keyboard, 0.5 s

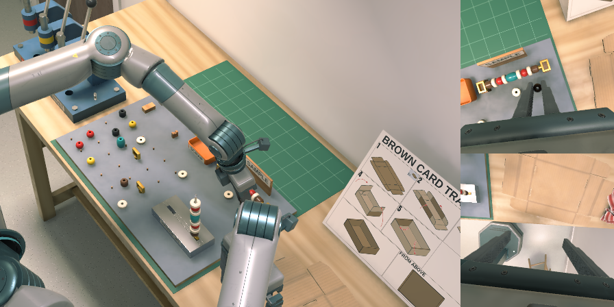R 97 1208 715, 0 100 0, 55 0 -84, 128. L 113 1416 1141, 23 96 12, 46 0 -89, 19. Base. Camera 1480, 4 74 68, 100 -5 0

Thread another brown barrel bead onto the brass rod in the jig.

L> a58 r91 s47 x19
